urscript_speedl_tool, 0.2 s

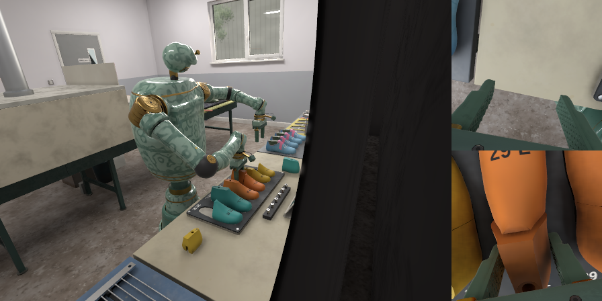R 35 582 1067, 0 100 0, -48 0 -88, 50. L 184 485 1400, -1 100 0, -52 0 -85, 73. Base. Camera 625, -2 37 93, 100 6 0

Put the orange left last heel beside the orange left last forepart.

speedl(in_tool([0.006, 0.002, 0.020, 0.00, 0.00, 0.00]), a=5) # right
rq_move(163) # right
speedl(in_tool([0.000, 0.000, 0.000, 0.00, 0.00, 0.00]), a=5) # left
rq_move(86) # left
set_base([0.000, 0.000, 0.00])
